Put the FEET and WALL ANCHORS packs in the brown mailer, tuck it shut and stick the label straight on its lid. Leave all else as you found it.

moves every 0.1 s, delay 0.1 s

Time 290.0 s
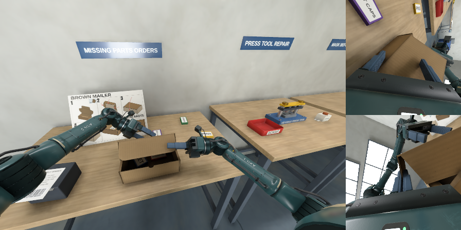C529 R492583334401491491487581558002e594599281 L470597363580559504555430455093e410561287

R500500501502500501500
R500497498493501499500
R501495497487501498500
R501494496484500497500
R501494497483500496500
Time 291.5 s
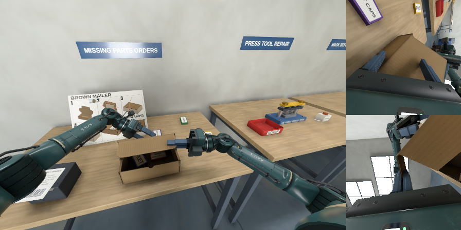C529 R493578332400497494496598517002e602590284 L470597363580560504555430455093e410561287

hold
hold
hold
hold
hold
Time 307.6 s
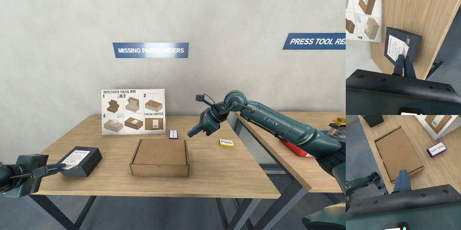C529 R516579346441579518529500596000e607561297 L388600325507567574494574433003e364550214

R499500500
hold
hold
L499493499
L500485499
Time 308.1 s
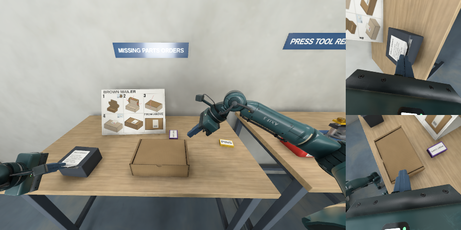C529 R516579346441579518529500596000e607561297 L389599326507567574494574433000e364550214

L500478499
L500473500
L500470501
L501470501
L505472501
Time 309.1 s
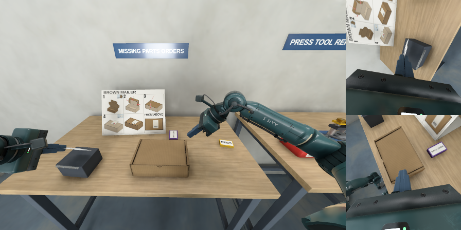C529 R516579346441579518529500596000e607561297 L400577328506567574494574433000e363547221

L553495513501499500500
L553496512
L553496512
L553496512500499500500e521498552
Re501498500 L553497512e528496551
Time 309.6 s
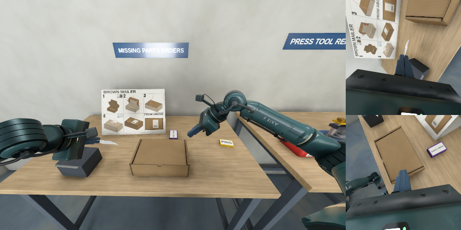C529 R516579346441579518529500596000e607561297 L432573335505567574496574433000e372548253

L553499512501499501500
L553500512
L553501512
L553501512500499500500
L553503511
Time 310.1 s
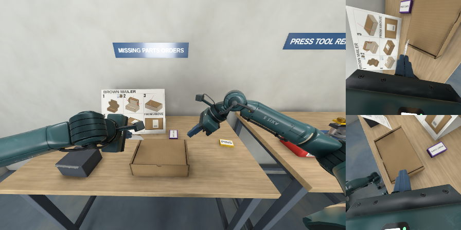C529 R516579346441579518529500596000e607560297 L458573341504567574496574433000e387547273

L553505511
L551506511501499500500
L543506509
L532506506
R500500500 L516503503
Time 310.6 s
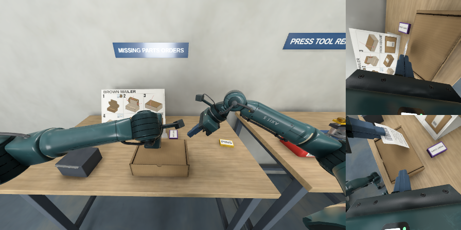C529 R516579346441579518529500596000e607560297 L485576347502567574498574433000e411548290

L505501501
hold
hold
L501503499
L503507498
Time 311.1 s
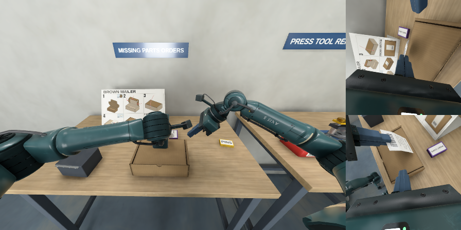C529 R516579346441579518528500596000e607560297 L489577348502567575498575433000e415548291

L504511497
L504514497
L503515496
R499501501 L501515495
R492505505 L500516493
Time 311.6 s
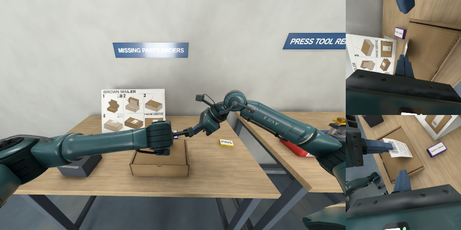C529 R516579346441579518529500596000e607560297 L491583346502567574498574433000e416551291

R483510509 L499516490
R475514514 L499516490
R470517517 L499516491
R468519519 L500517492
R469519518 L499517493
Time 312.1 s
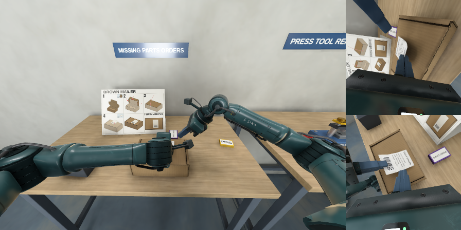C529 R504586353441579517528500596000e599564304 L490592341502567574498574433000e415556290

R471520515 L500514495
R474522511 L500511497
R479524507 L500506498
R484524503 L500502499500501500516
R491519501 L500497502
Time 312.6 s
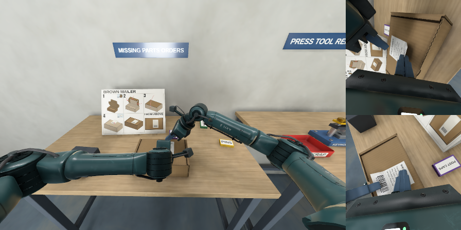C529 R489599359441579517528500596000e584571310 L490598339502567575497575433004e415559290

R497513500 L500495505
L500496504
hold
hold
L500500495
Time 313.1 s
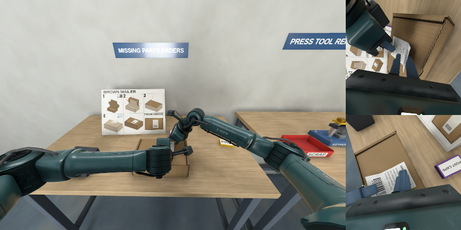C529 R489601360441579518528500596000e584572310 L490597341503567574497574433016e415559290

L500500490
L499500485
L498499484
L491496488498500500500
L482491494496502501500
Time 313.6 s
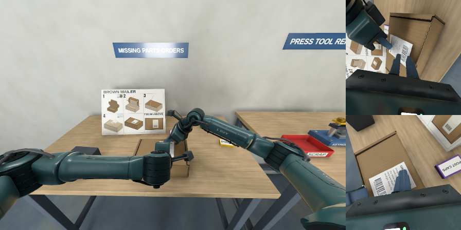C529 R489601360441578518528500596000e584572310 L490596334503567574497574433016e414559289

R500496500 L471485498495504502500
R500490497 L464482499494505502540
R499489481 L461480499493505501540
R500496467 L461479499492505500538
R501508475 L461479500492506500500
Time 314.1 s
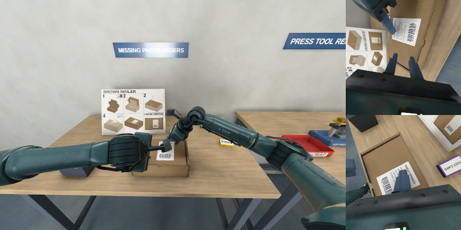C529 R488598354441579518528500596000e585571310 L473587333507574567490567426036e398552282

R500514491 L463479500492506500500
R499511499 L469482500494505500500
R500502500 L477486500496503500500
R500496500 L488493501
R500490497
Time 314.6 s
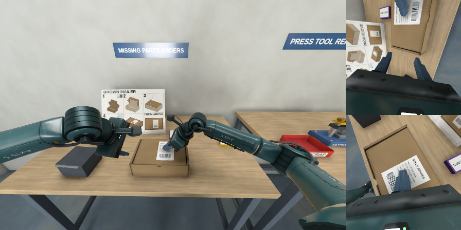C529 R489602350441579518528500596000e588573308 L456578333512581558484559421060e383546270

R500490482 L500500500500500500500
R500497468
R500507475
R500513491
R499511499
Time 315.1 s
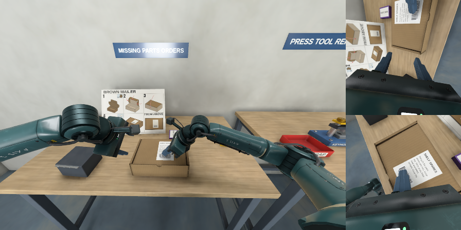C529 R488601341441579518529499596000e590573306 L456577333512581558483559421060e383546269

hold
R500503500
hold
R500501500
R500493500
R501481499
R510471498
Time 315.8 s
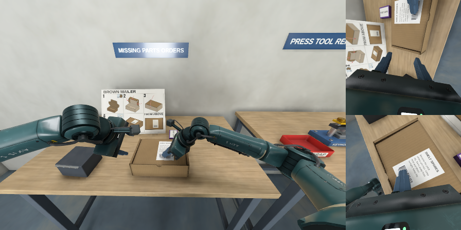C529 R488601340441579518529500596000e591574306 L456578333512581558484559421060e383546269

R521468496500500500540
R534469494500500500540
R543472492500500499540
R548473492500500500540
R547475492500500500540
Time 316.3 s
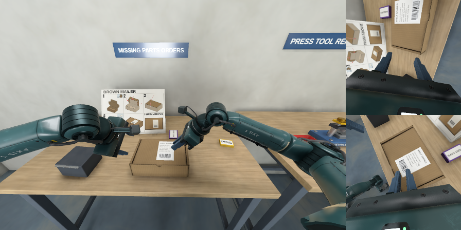C529 R502585338441579518529499596019e601565302 L456577333512581558484559421060e383546269

R540479493499500500532
R531484494
R517491497
R506497499
hold
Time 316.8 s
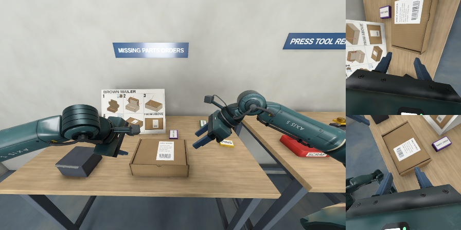C529 R520575334441579518529500596060e615557289 L456577333512581558484559421060e383546269

hold
hold
hold
hold
hold
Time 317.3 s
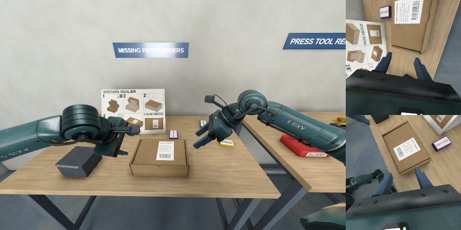C529 R521575334441579518529500596060e615557289 L456577333512581558484559421060e383546269

hold
hold
hold
hold
hold
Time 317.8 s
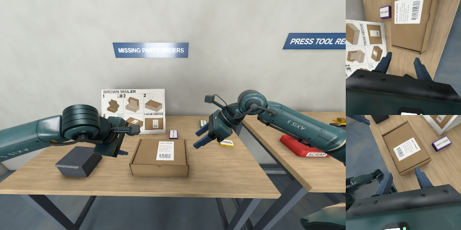C529 R521575334441579518529500596060e615557289 L456577333512581558484559421060e383546269

done
